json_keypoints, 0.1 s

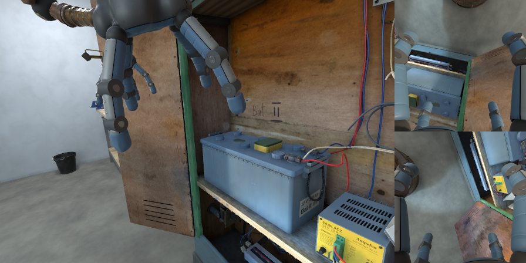R 535 -340 466, 28 13 -95, 40 -92 -1, 195, tips 0 -110 179, 109 0 179, 0 109 179, -109 0 179. L 568 164 475, 2 -17 -99, -81 57 -12, 195, tips 0 110 179, 110 0 179, 0 -110 179, -110 0 179. Camera 401 -631 489, 50 84 -23, 85 -53 -8
{"right": {"points": [501.5, -355.4, 580.2, 491.4, -241.0, 466.9, 577.8, -438.3, 464.8], "thumb": [0.0, -109.6, 178.9], "index": [109.4, 0.0, 179.0], "middle": [0.0, 109.4, 179.0], "ring": [-109.4, 0.0, 179.0]}, "left": {"points": [564.8, 183.9, 593.8, 480.2, 225.7, 463.0, 654.8, 102.0, 488.0], "thumb": [0.0, 109.8, 178.8], "index": [109.9, 0.0, 178.8], "middle": [0.0, -109.9, 178.8], "ring": [-109.9, 0.0, 178.8]}}

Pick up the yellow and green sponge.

{"right": {"points": [501.5, -355.2, 581.0, 491.4, -240.8, 467.9, 577.8, -438.1, 465.6]}, "left": {"points": [565.6, 183.5, 582.0, 481.2, 225.4, 451.1, 655.7, 101.7, 476.2]}}
